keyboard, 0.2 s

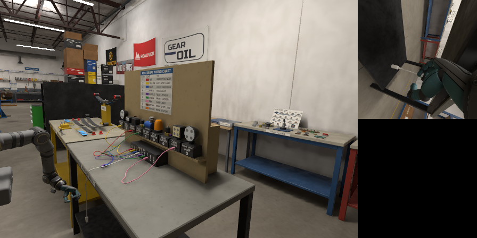R -621 693 1059, 44 65 -62, 83 -2 56, 14, tips 14 21 91, 14 58 92, 5 37 62. Base. Camera 1383, 1 15 99, 100 -4 0

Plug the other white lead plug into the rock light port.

> d2 f19 w2 k2 q3 l2 x1
